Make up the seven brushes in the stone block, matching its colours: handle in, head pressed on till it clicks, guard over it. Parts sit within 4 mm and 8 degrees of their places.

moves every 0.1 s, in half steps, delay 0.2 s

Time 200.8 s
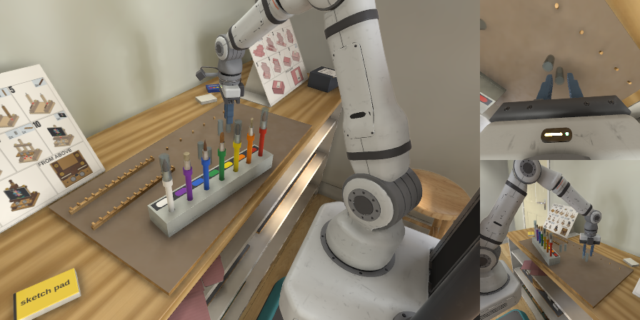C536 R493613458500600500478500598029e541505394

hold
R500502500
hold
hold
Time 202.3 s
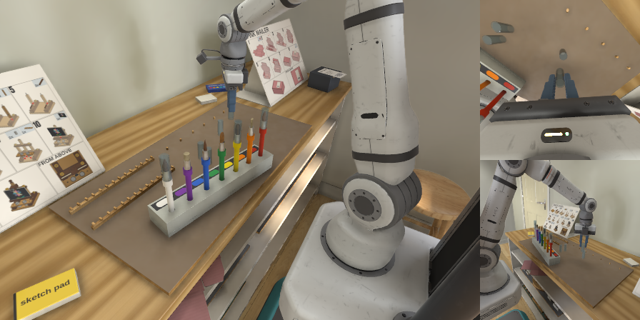C536 R496593446500600501487499599018e552496377

R527436404498514499500
R526438401498514499500
R526438401498516499500
R526440401498516499500
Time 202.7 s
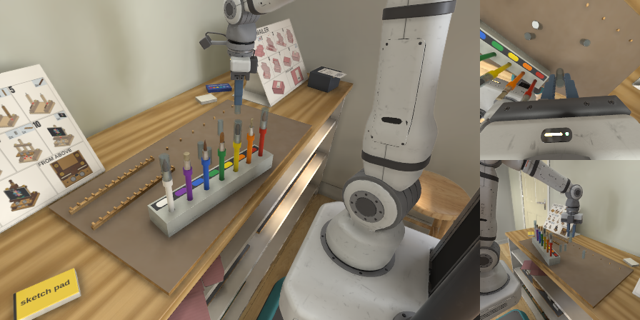C536 R501579428500600501497499600018e564491361

R526442401498514499500
R525452405498512499500
R518476428500510500500
R513500456500508500500
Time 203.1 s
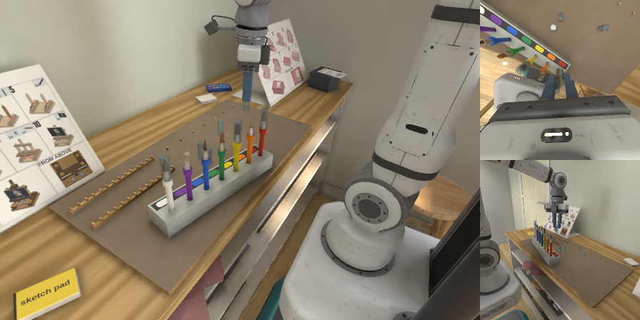C536 R506568408500600500508500600018e578491348

R504510480498504499500
hold
hold
hold
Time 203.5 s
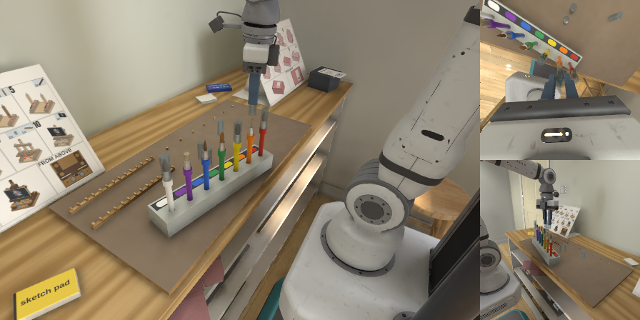C536 R509567400500600500512500599018e583491345

R501508502
R502518501
R502528501
R500532500
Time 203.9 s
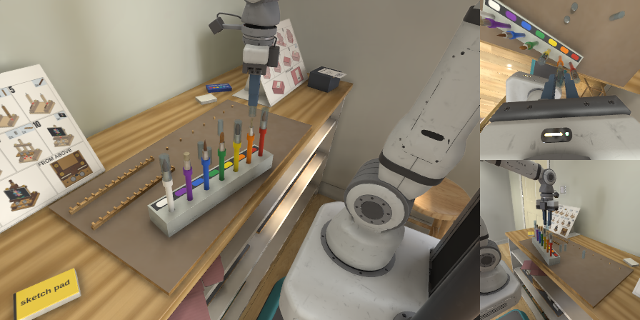C536 R509568400500600500512500599018e582491345

R500534500
R500534500
R500536500
R498536499
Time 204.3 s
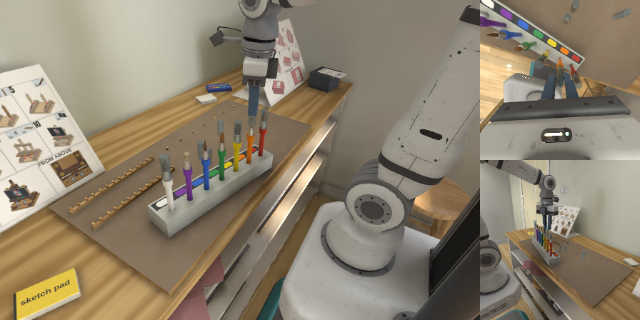C536 R509575400500600500512500599018e581491346

R498528499
R500518500
R500508500
R500504500
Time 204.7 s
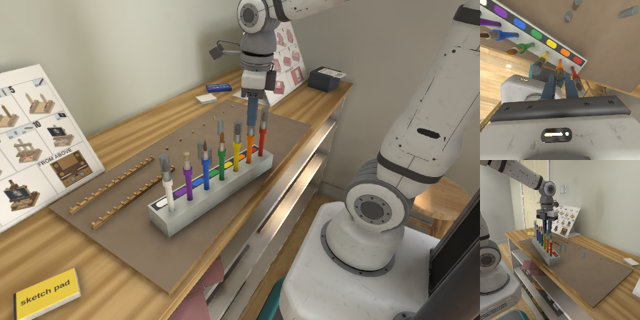C536 R509580400500600500512500599018e580491347

hold
hold
R500504500500500500511
R500502500
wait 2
